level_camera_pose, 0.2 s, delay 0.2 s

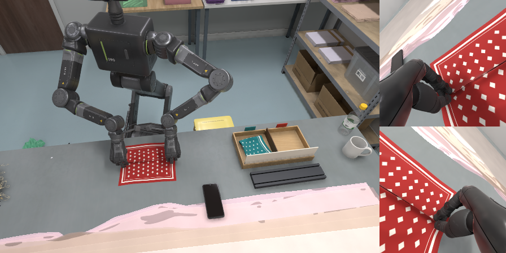R -318 1065 631, 0 100 0, 13 0 -99, 0, tips 15 36 126, 24 46 124, 8 49 126, -10 41 58, -21 41 52. L -95 1066 655, 0 100 -1, -12 1 99, 0, tips 15 -35 125, 24 -47 125, 6 -48 125, -10 -40 60, -21 -40 54. Base. Camera 1081, 0 77 64, 100 -1 0
R420766408500600500513500401000t500500500i500500500m500500500r500500500l500500500 L476766414500600499488501599000t500500500i500500500m500500500r500500500l500500500 B500500500

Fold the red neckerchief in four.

R420764407500600500512500401000t502520493i497495497m497491495r500502498l500500499 L477764413500600500488500599000t501484494i497507498m499507496r500499497l500499498
